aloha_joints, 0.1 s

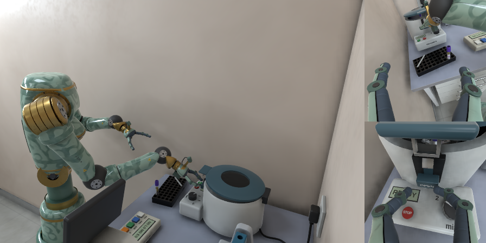R joints 22 -7 -5 87 -43 -60 134, 517 -185 109, 71 -47 -53, -55 -84 0, 26, tips 0 -22 96, 0 15 96. L joints -1 46 -21 134 -128 35 -121, 336 71 187, 58 -73 -35, -81 -50 -30, 83, tips 0 50 96, 0 -49 97. Torso joints 401. Camera 224 -935 628, 27 91 -33, 96 -28 1
[-0.023, 0.799, -0.367, 2.341, -2.230, 0.618, -2.104, 1.00, 0.000, 0.050, 0.096, 0.000, -0.049, 0.097, 0.385, -0.129, -0.080, 1.511, -0.756, -1.045, 2.337, 0.32, 0.000, -0.022, 0.096, 0.000, 0.015, 0.096, 0.401]

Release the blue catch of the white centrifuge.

[-0.027, 0.802, -0.365, 2.342, -2.228, 0.615, -2.105, 1.00, 0.000, 0.050, 0.096, 0.000, -0.049, 0.097, 0.388, -0.163, -0.090, 1.522, -0.860, -1.079, 2.398, 0.62, 0.000, -0.024, 0.096, 0.000, 0.039, 0.096, 0.401]
